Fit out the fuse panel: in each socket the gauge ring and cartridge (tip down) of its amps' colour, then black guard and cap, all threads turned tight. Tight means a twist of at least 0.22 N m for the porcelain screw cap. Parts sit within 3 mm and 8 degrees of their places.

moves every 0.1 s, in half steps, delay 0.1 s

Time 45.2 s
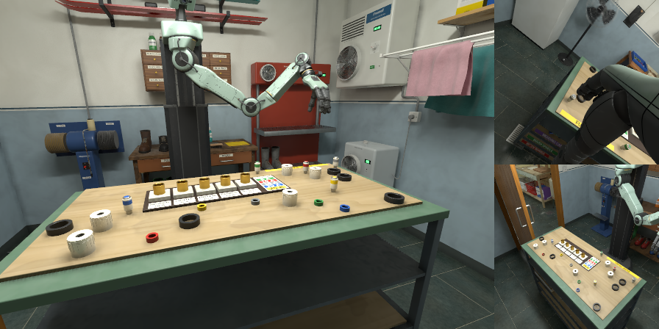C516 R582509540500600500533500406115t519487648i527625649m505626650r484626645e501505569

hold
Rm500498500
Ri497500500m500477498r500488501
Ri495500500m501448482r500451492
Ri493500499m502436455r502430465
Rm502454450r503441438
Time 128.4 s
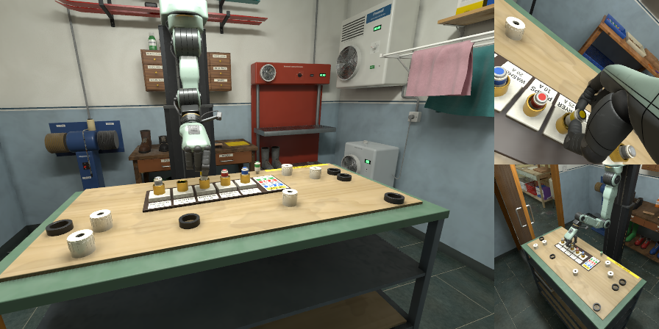C516 R461553422500600500528500404007t523537628i524573631m508554576r487552567e433537524

R500508500
hold
hold
R500500500500502500500t500503499i500497499
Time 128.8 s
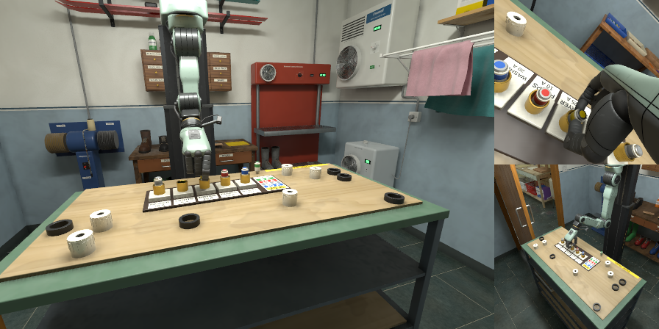C516 R461556422500600500528500404007t523537628i524573630m508554576r487552567e432537525

R500500500500504500500t500501500i500499500
R500500500500504500500t500499500i500501500
R500500500500504500500
R500502500500504500500t500498500i500501500
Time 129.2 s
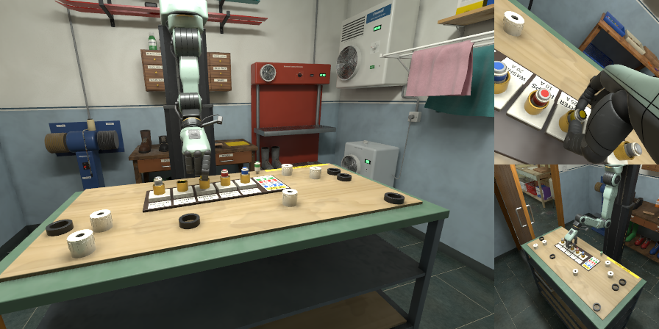C516 R461555422500600500526500403008t523536628i524574631m508554576r487552567e432537525

R500498500500504500500i500501500
R502484504t500494501i499505500m500500501r500500501
R510470511t500492501i499510500m500499506r500498505
R527462529500502500500t500492500i499510500m500498509r500499506
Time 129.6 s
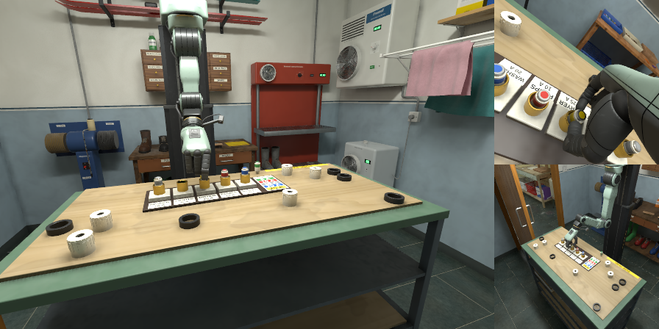C516 R461554423500600500523500403012t522533629i524576631m508554576r487552568e432537525

R545462549t500496500m500498509r500499506
R557472565500504500500m500500507r500499506
R563484574500506500500r500498505
R567494576503506499500t500501500m500501503r500498504
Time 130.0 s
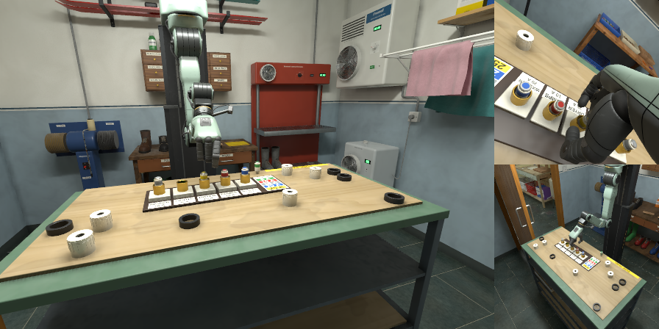C516 R470547433500600499521499402024t522526629i523586631m508552587r487550575e433537528

R565500575503508499500
R564502572501508498500
R563502571501506498500r500500501
R561504570503506499500
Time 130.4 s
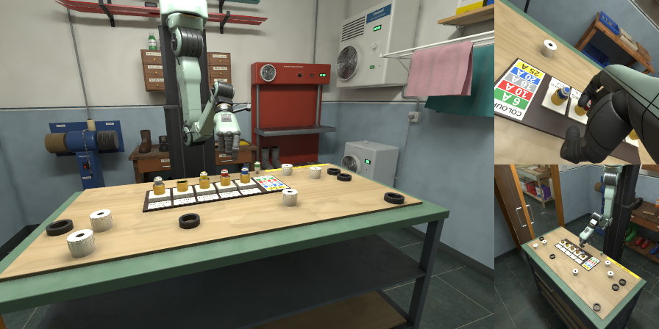C516 R485546449500600499515499401023t522527629i523586631m508553590r487548579e430537533

R562506568503506499500
R561512566502504501500
R556518563502502501500
R544522548503502499500
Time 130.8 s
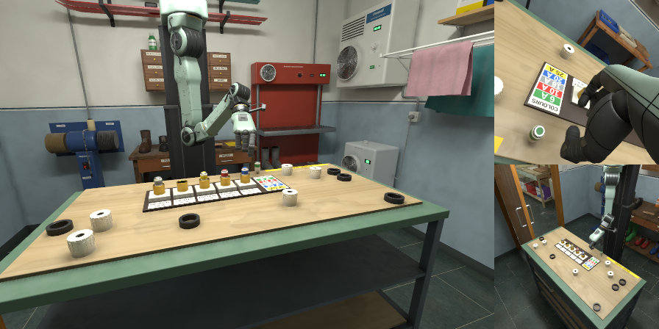C516 R498547465499600499511499401023t522527629i523586631m508553590r487548580e430537533

R525522528
R511518513
hold
hold
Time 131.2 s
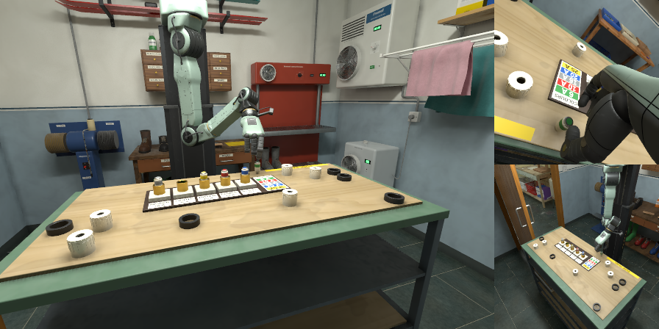C516 R505552472500600500509500400023t522527629i523586631m508553590r487548580e430537533

hold
R502512501t500503500i500496500
R502526501t500502499i500497499m500500499r500500499
R502534501t500501500i500499500m500499500r500501500
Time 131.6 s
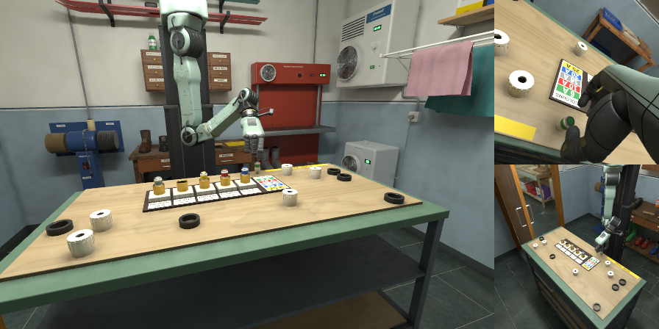C516 R505553472500600500510500400022t522527629i523585631m508553590r487548580e429537533

R500534500t500499500i500499500m500499500r500501500
R499528502t500501499i500497499m500500499r500500499
R499516502t500501500i500499500m500501500r500499500
R500508500i500499500
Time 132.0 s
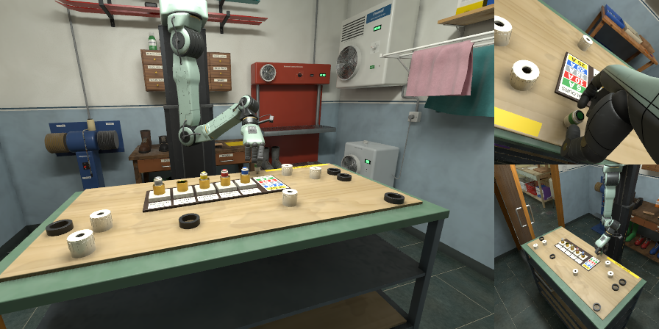C516 R505560473500600500510501400019t522528629i523582630m508552589r487549579e426537534

Rt500501501i500501501m500500501r500500501
Rt500501500
hold
Rt500502500i500498500
Rt500505500i501495500
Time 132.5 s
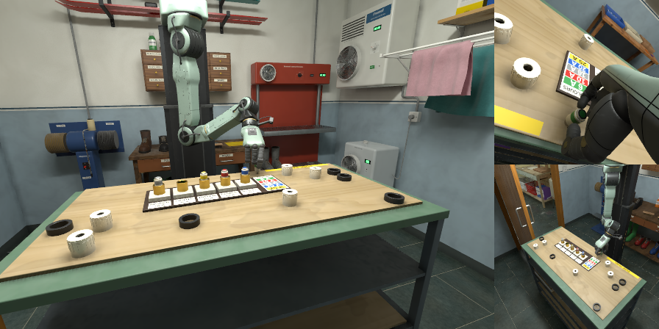C516 R505561473500600500510500400018t522530629i523582631m508552590r487548580e426537535

Ri501495500
Ri501495500
Rt500502500i500495500
Ri500495500
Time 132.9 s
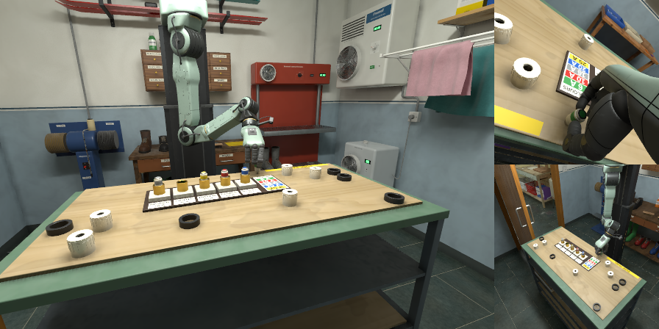C516 R505561473500600500510500400010t523535629i524576631m508552590r487548580e425537535

Rt499502500i500495500
Rt500499499i500499499
Rt500502498i500497498m500500498r500500498
Rt501505497i501496497m500499496r500500496
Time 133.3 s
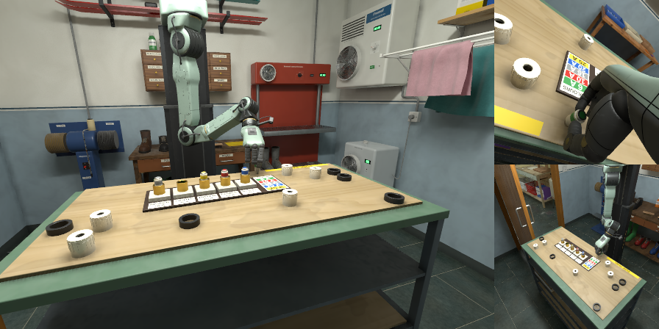C516 R505561473500600500510500400009t522535629i524573631m508552590r487548580e426537535

R500496500
R500484500t500505499i501494498m500500496r500500496
R498466499m500500496r500500497
R496444495m500500496r500500497
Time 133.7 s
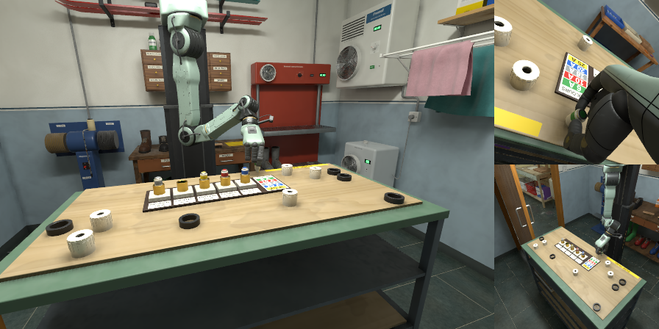C516 R505558473500600500510500400006t522537628i524573631m508552585r487549575e426537534

R493428492t501505498m500500496r500500497
R483438485500500500500
R473456475i501494497m500500496r500501497
R459478462
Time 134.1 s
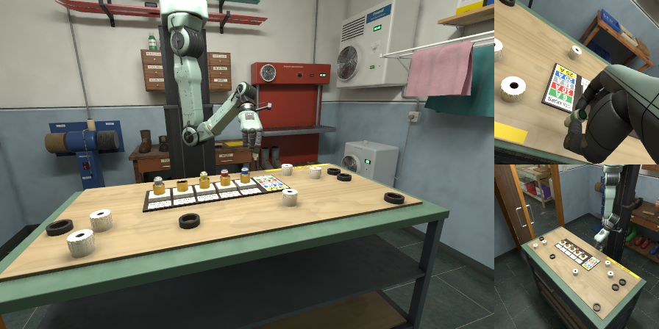C516 R502545470500600500510500400006t523537628i524573631m508552580r487549572e432537532

R448492451500498500500m500501497r500501497
R436500442
R431500436m500502499r500501498
R429500435
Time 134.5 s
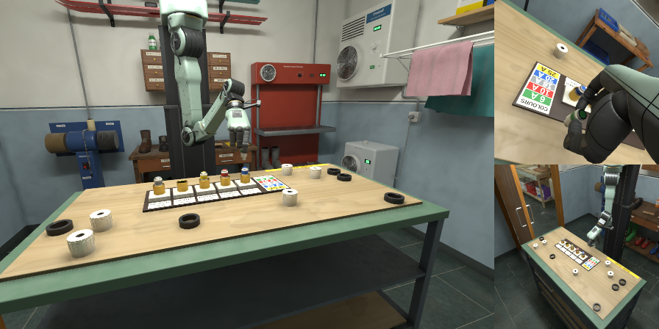C516 R490543458501600501511501401007t523537628i524573631m508553577r487550568e430537533

R432500435499498502500m500501499r500502499
R430502434
R430500434
R427500434497500501500
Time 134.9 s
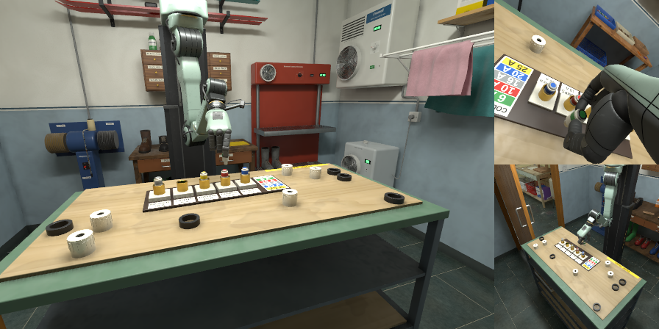C516 R474543444500600501512501401007t523537628i524573631m508554576r487552567e431537532

R428500433
R426500432
R426500432499498502500
R431504436
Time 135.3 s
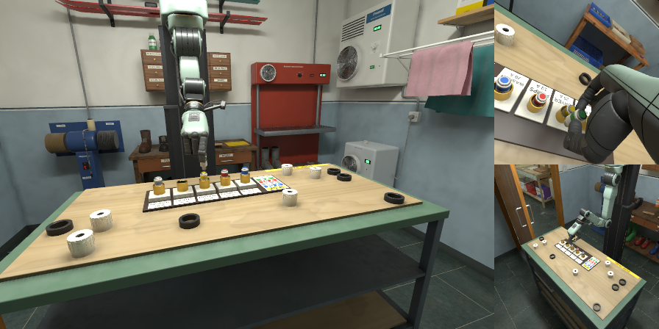C516 R458543429501600501513501401007t523537628i524573631m508554575r487552567e432537526

R438506443
R455510458
R475514476
R491512492
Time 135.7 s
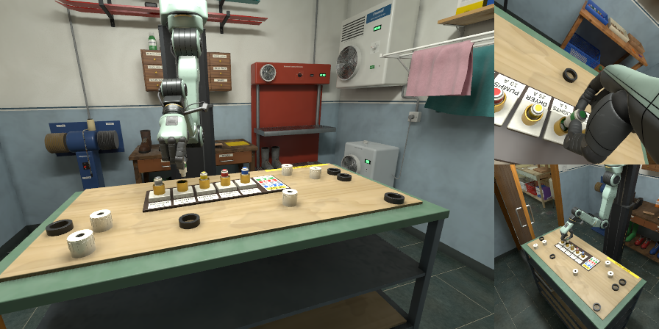C516 R446545418500600501514501401007t523537628i524573631m508554575r487552567e432536518

hold
hold
hold
R501510498495500501500
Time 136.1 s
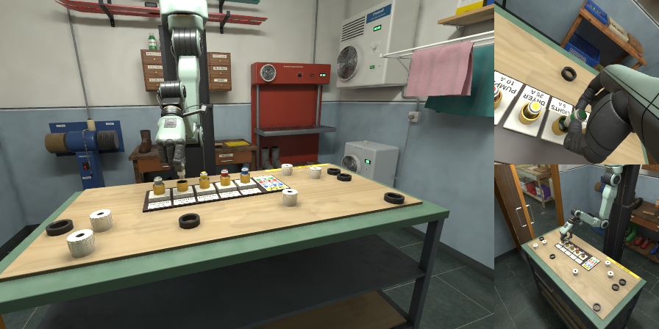C516 R445546417500600500513500401007t523537628i524573631m508554575r487552567e432536518

R502522497494500503500
R503534499
R502538501
R500530500498500499500
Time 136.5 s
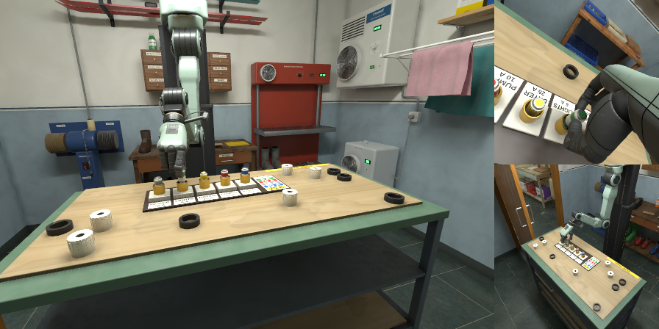C516 R445552417498600498513498401007t523537628i524573631m508554575r487552567e431537522

R500520500
hold
R500502500
hold
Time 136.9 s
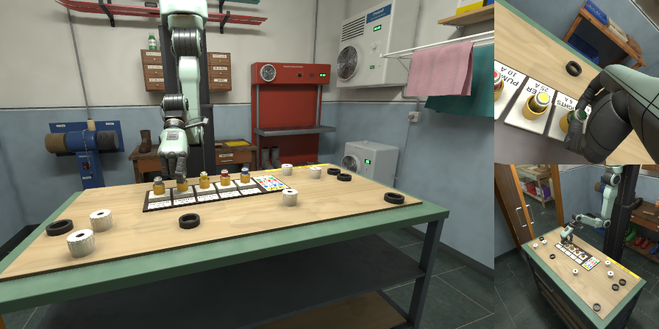C516 R445556417499600497513497401007t523537628i524573631m508554575r487552567e431537525

Rt500504499
Rt500503500i501495498
R500500500500502500500t500501500i500498499
R500500500500504500500t500500499i500501500
R500502500500504500500t500499500
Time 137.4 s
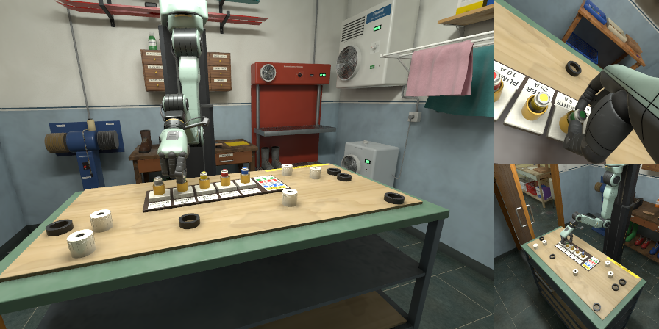C516 R445556417499600497512497401008t523537628i524573631m508554575r487552567e431537525

R500502500500504500500t500499500i500501500
R500500500500504500500t500498500
R500498500500504500500t500496501i499503500
R500488500t500492501i499509500m500499504r500498503
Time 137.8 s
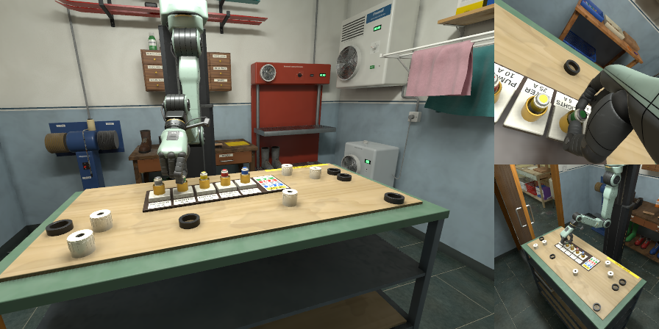C516 R445556417499600497509497400011t523535628i524575631m508554575r487552567e431537525

R500474500t500491501i499511500m500498508r500497507
R500458500i499508499m500498509r500497508
R500450500t500499499m500499508r500499507
R500456500m500500506r500500505
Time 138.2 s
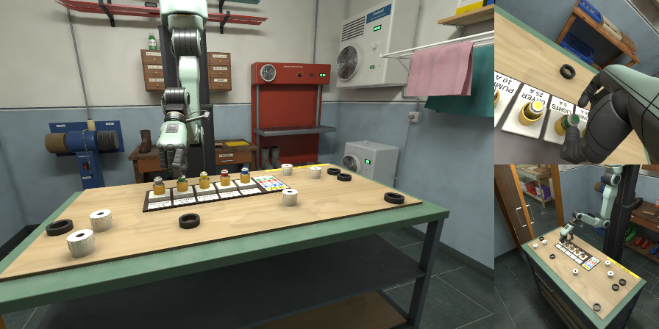C516 R445549417499600497509497400024t523525629i522585630m508552584r487549575e432537522

R500470500r500500504
R500486500m500501502
hold
hold
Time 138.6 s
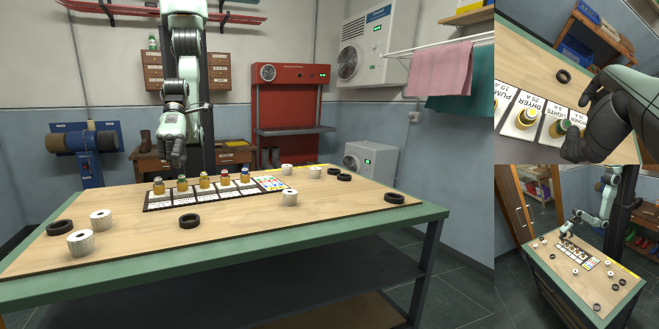C516 R445543417499600497509497400023t523527628i522586630m508552589r487548579e432536518

Ri500500501
Rt500498504i500504507m500500505
Rt500488515i501516517m499502524
Rt500476520i505530518m498526549
Rt499467514i507531510m500564552
Rt498474505i506517503m501561533
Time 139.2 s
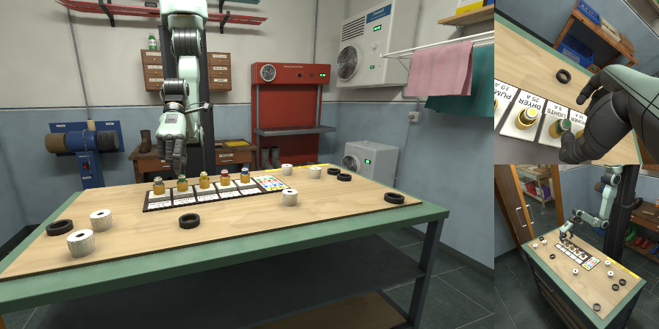C516 R445543417499600497509497400047t523514643i523605648m507556617r487548579e432536518

Rt497486499i504505500m502544510
Rt498494498i502503499m501520500
hold
hold
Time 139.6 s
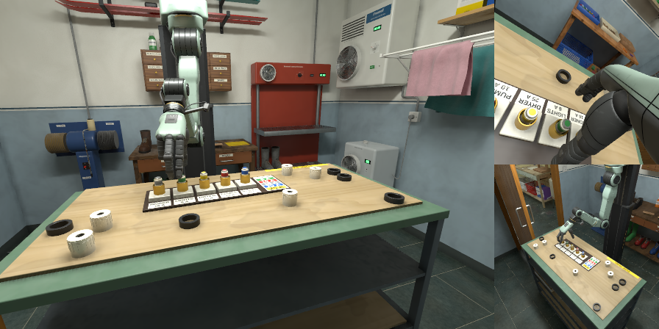C516 R445543417499600497509497400114t520489648i530622650m508622650r487548579e432536518

R512490503t500507501i501498500m500497500
R528484507t500511502i501495500m500492500
R555484513t500513501i500493499m500489500
R578488520t500512500i500495498m500489500
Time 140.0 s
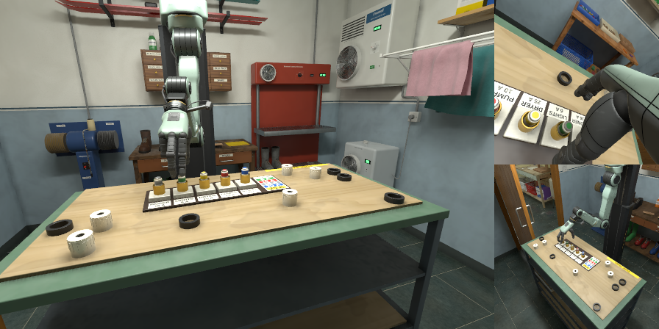C516 R448542418499600497509497400107t520493648i531616652m508622650r487548579e433536517

R593492524500498500500t500511500m500489500
R599498525500494500500t500510500i500496499m500490500
R599500525503488499500t500507500i500493500m500489500
R599500525503484499500t500505500i500490500m500495500
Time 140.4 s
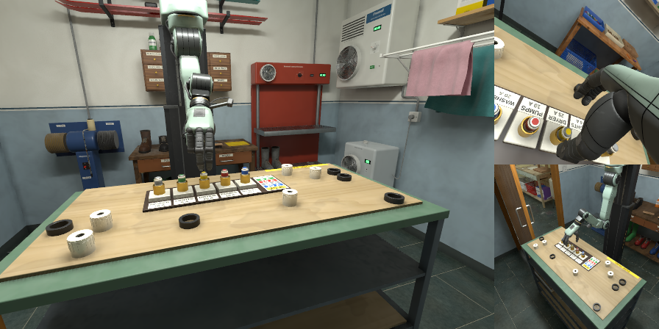C516 R468540422498600497510497401082t520508649i530611650m508608650r487548579e436536517

R599500525501480498500t500504500i500490500m500495500
R599500525501478498500i500495500m500496500
R599500525501476498500t500499500i501500500m500499500
R599498525501476498500t500504500i500498500m500498500r500500499
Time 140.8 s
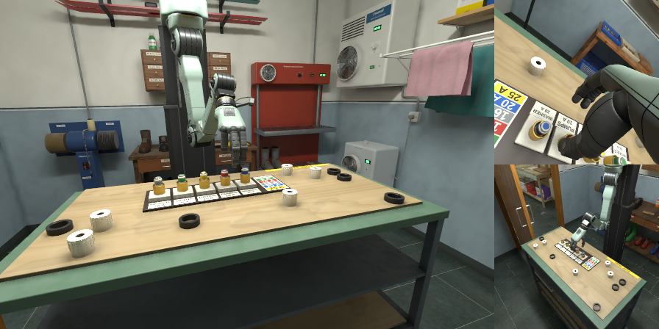C516 R490540428498600498524498403067t520514649i530599650m508600650r487548579e442535515

R599500525501478498500t500501500i500498500r500500501
R600500523501478498500t500502500i500498500r500500501
R599500525502476497500t500499500
R599500525502476497500
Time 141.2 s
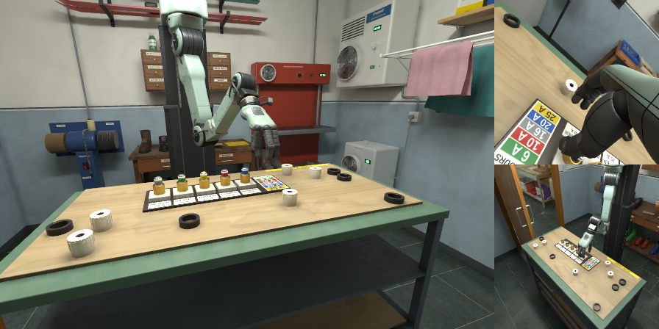C516 R512540434498600498541499409064t520515649i531598650m508598650r487548580e449533512

R597500524501478498500
R599498525501478498500
R600498523501476498500
R600500523501476498500
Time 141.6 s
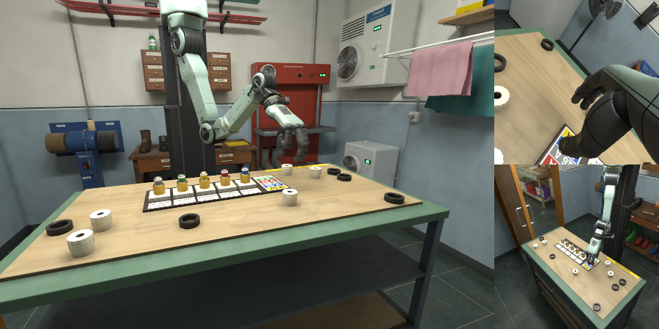C516 R534540440499600499556500417064t520515649i531598650m508598650r487549580e459530509

R600500523501478498500
R597500524501478498500
R597502524501478498500
R597508524501482498500
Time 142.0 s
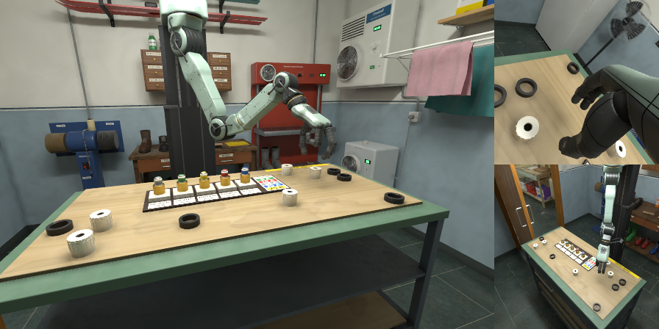C516 R557540445499600499570500428064t520515649i531598650m508598650r487549580e471525506

R597520524502486497500
R590534520500490496500
R570548515499494497500
R549556512
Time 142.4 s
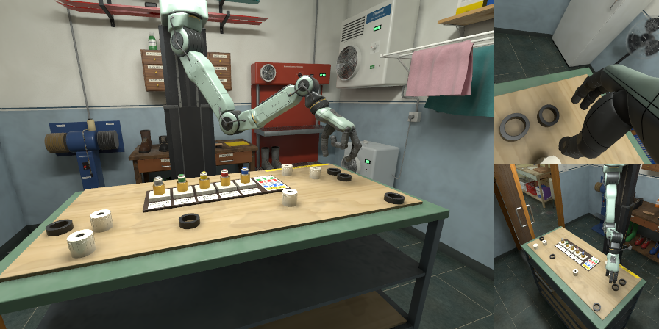C516 R578544451499600500578501437064t520515649i531598650m508598650r487549580e482519504

R525548505
R507534500
R498516496
R497506498
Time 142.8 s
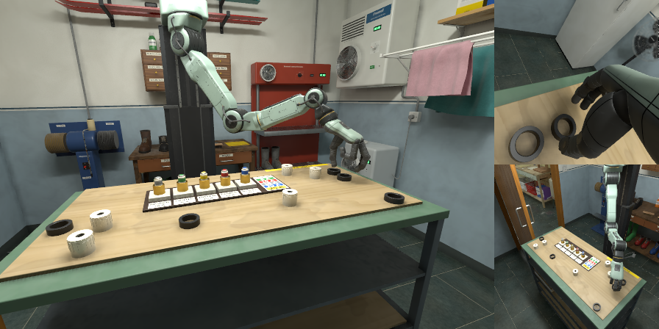C516 R585554453499600500578501438064t520515649i531598650m508598650r487549580e484518505

hold
hold
R498508499t500502500i500498500m500498500
R497520501t500501500i500499500m500499500
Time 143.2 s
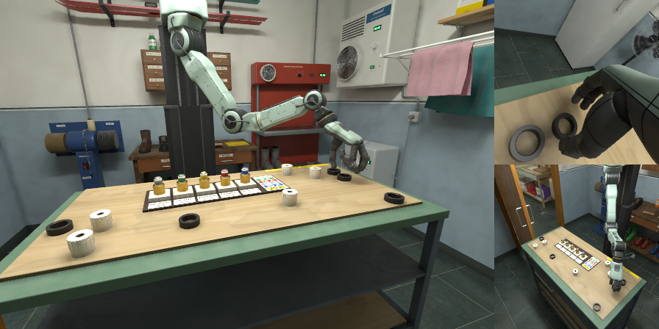C516 R585555453500600500578500438064t520515649i531598650m508598650r487549580e484518506

R499528502t500505500i500497500m500498500r500500498
R500528500t500501500i500499500r500500499
R500522500t500501500
R500514500t500504500i500497500m500497500r500500499
